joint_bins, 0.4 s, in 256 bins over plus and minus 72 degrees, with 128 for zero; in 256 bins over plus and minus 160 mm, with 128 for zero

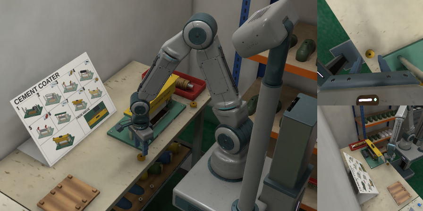R joints 6 21 28 135 -20 28 -31, 389 113 60, 0 0 -100, 94 -34 0, 46. Torso joints 483. Base. Camera -352 1030 1208, 46 -64 -62, -81 -59 1

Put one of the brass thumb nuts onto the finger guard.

125 131 125 128 124 125 131 107 128 128 128 128
